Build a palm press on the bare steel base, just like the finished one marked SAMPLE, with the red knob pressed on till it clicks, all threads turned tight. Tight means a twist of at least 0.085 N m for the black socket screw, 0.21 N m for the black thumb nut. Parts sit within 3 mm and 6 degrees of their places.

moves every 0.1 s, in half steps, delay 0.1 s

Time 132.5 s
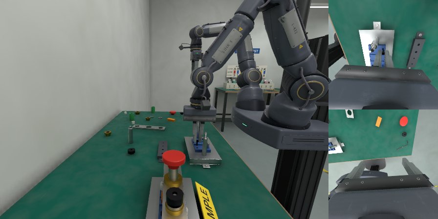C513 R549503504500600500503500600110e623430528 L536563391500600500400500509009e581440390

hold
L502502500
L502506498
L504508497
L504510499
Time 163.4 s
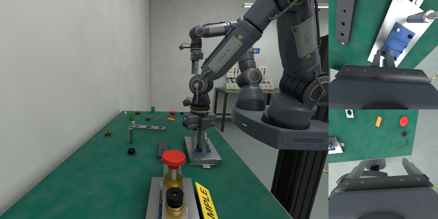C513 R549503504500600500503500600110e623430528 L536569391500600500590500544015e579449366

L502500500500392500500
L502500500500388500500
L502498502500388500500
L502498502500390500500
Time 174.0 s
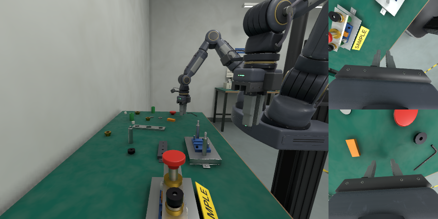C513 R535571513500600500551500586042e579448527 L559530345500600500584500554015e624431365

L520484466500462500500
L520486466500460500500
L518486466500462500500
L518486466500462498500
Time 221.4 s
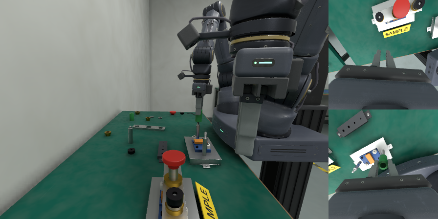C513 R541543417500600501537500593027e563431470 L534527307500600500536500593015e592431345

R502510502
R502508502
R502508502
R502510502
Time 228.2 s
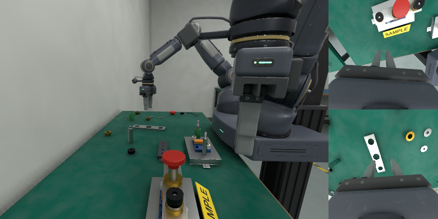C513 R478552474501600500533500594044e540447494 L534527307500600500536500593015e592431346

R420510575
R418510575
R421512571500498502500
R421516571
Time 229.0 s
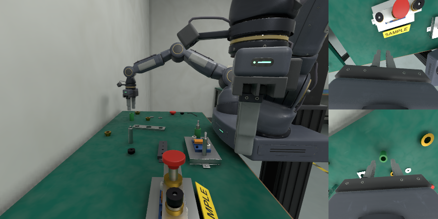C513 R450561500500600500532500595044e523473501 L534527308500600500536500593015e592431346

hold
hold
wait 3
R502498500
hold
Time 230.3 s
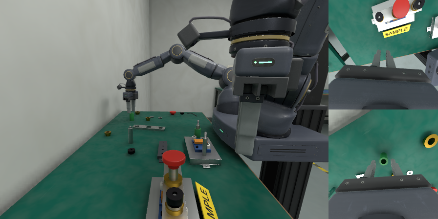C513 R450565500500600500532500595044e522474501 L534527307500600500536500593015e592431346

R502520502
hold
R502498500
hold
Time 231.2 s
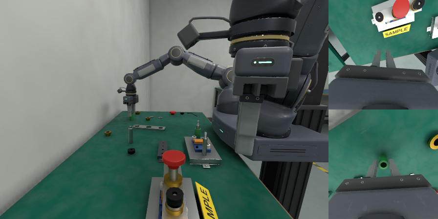C513 R450570500500600500531500595027e521476501 L534527307500600500536500593015e592431346

hold
hold
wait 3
R504478497
R508456490
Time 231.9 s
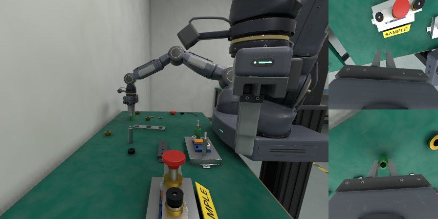C513 R451568500500600500531500595027e522476501 L534527308500600500536500593015e592431346

R529450467
R550458440500498500500
R562468424500496500500
R567474419500496498500
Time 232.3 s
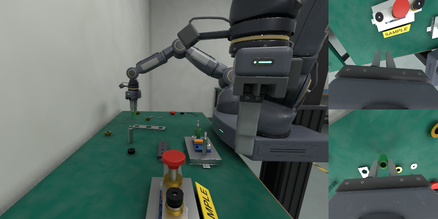C513 R457560490499600500530500595027e526466499 L534527307500600500536500593015e592431346

R567478419
R569478417500496500500
R567478419
R569478417498498498500
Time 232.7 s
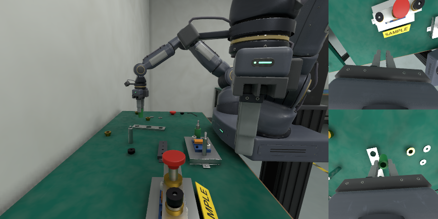C513 R471556473499600501527499596027e533454493 L534527307500600500536500593015e592431346

R567478419498498498500
R569478417500496500500e528470475
R569478417500496500500e526472473
R567478417
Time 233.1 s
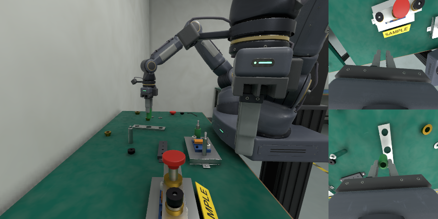C513 R487551452500600500525500597027e541445485 L534527307500600500536500593015e592431346

R565476419500498498500
R567478419500496498500
R569478417500496500500
R567478419
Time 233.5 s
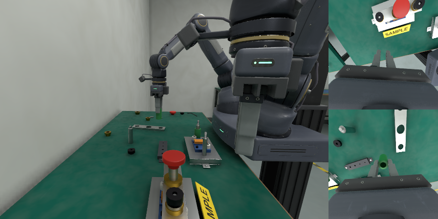C513 R499547437500600500524500597027e545441479 L534527307500600500536500593015e592431346

R567478419498498500500
R567478419498496500500
R567478421
R567478419500496498500
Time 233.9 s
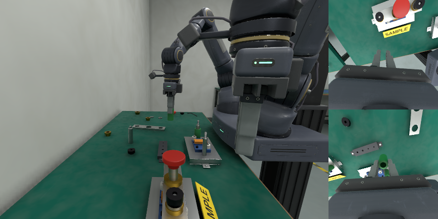C513 R513542419499600500521500598027e551438471 L534527307500600500536500593015e592431346

R567478419
R569478417500496500500
R567478421
R567478421498498500500
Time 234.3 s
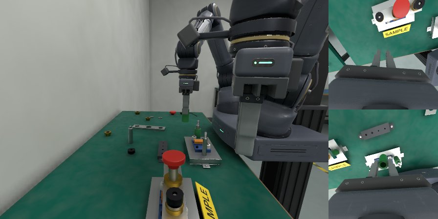C513 R529537399500600501519500598027e557436459 L534527307500600500536500593015e592431346

R565484421498496500500
R560492426
R544512450
R520528478
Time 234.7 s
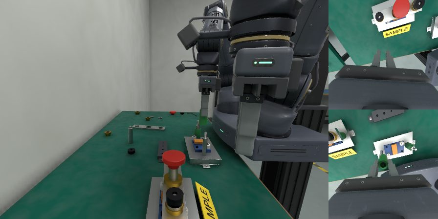C513 R540536385500600500517500598027e560437451 L534527307500600500536500593015e592431346

R507524495
hold
hold
hold
hold
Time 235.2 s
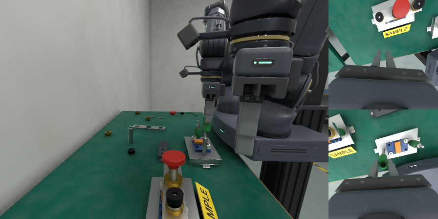C513 R541540383500600500517500598027e560439447 L534527307500600500536500593015e592431346

hold
R501498504
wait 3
R502502502
R502506502
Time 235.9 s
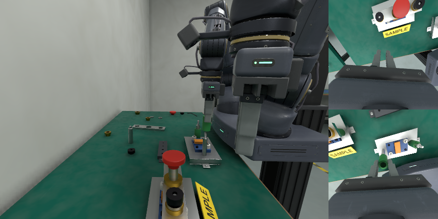C513 R541540383500600500517500598027e560439447 L534527307500600500536500593015e592431346

R502510502
R502510502
R500510502
R500510502
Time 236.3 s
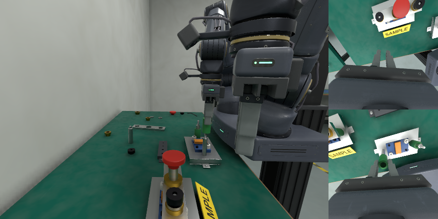C513 R541542383500600500517500598027e560440446 L534527307500600500536500593015e592431346

R502510502
R502510502e489508496
R502510502
R500510502
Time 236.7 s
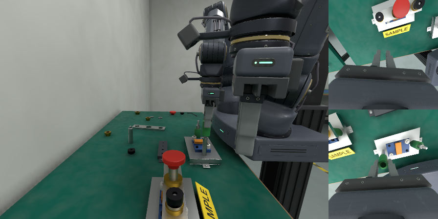C513 R541545383500600500517500598027e558441445 L534527307500600500536500593015e592431346

R502508502
R502508502
R502510502
R502510502
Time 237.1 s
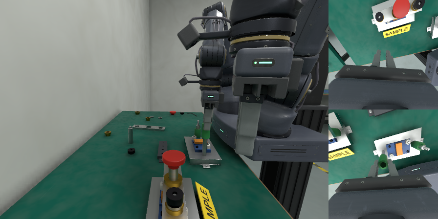C513 R541547383500600500517500598027e558442444 L534527307500600500536500593015e592431346

R502510502
R502510502
R502510502
R502510502
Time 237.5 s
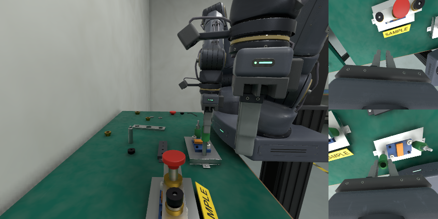C513 R541550383500600500517500598027e557443443 L534527307500600500536500593015e592431346

R502510502
R500510502
R500510502
R503510504
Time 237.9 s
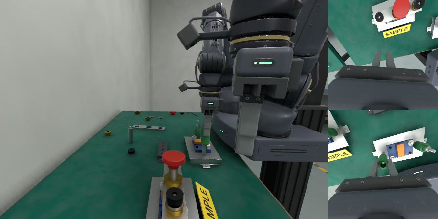C513 R541552383500600500517500598027e557443442 L534527307500600500536500593015e592431346

R503510504
R502510502
R500510502
R500508502
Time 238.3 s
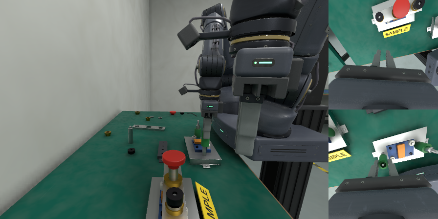C513 R541554383500600500517500598027e556444441 L534527307500600500536500593015e592431346

R502508502
R502510502
R502512502
R502510502
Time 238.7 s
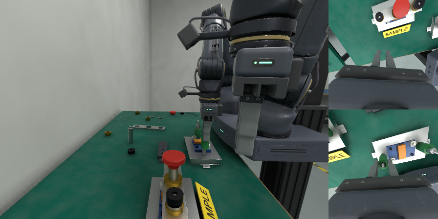C513 R541557383500600500517500598027e556445440 L534527307500600500536500593015e592431346

R502508502
R502510502
R500510502
R500510502
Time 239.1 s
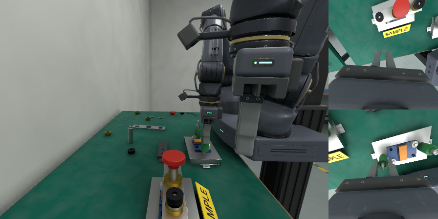C513 R541559383500600500517500598027e555446439 L534527307500600500536500593015e592431346

R502510502
R502510502
R502508502
R502508502
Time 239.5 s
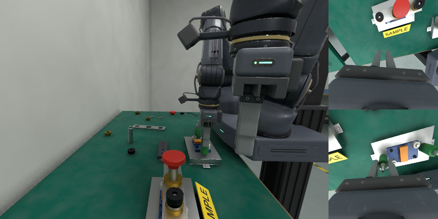C513 R541562383500600500517500598027e555448437 L534527307500600500536500593015e592431346

R502510502
R500512502
R500508502
R502498502
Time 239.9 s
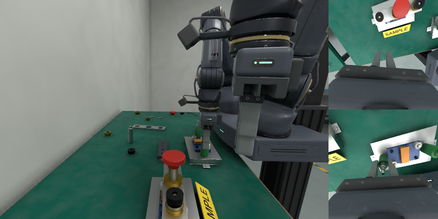C513 R541564383500600500517500598027e554449436 L534527307500600500536500593015e592431346

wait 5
R500498502500500500533
hold
hold
hold
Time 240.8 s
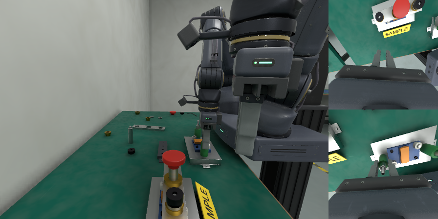C513 R541564383500600500517500598038e554449436 L534527307500600500536500593015e592431346

hold
hold
hold
R502484502
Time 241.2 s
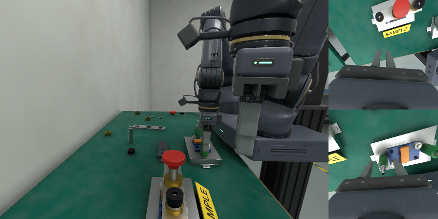C513 R541564383500600500517500598060e554449436 L534527307500600500536500593015e592431346

R502462502
R502442502
R502434502
R496434511
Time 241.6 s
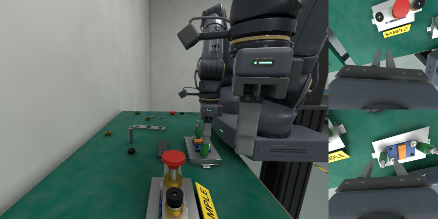C513 R541555383500600500517500598060e556445440 L534527307500600500536500593015e592431346

R486438523
R468464548
R448498572
R434518589
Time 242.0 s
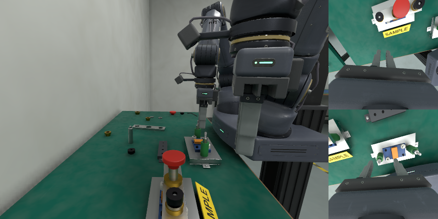C513 R536545390500600500517500598060e557440448 L534527307500600500536500593015e592431346

R435524591
R435524591
R435524591
R436522588
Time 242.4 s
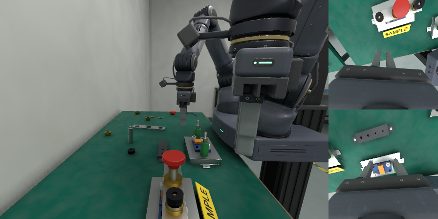C513 R522551409500600500517500598060e551440459 L534527307500600500536500593015e592431346

R434522589
R436522588
R435522591e466518551
R434522587e468522550
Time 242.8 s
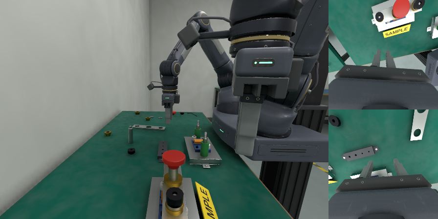C513 R506556430500600500517500599060e543443473 L534527307500600500536500593015e592430345

R434524587e470524546
R435524591e472526546
R436522588
R438524586
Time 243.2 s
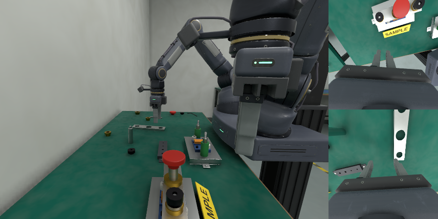C513 R492562449500600500517500598060e537448483 L534527307500600500536500593015e592431346

R440528584
R455536565
R476542535
R492532514
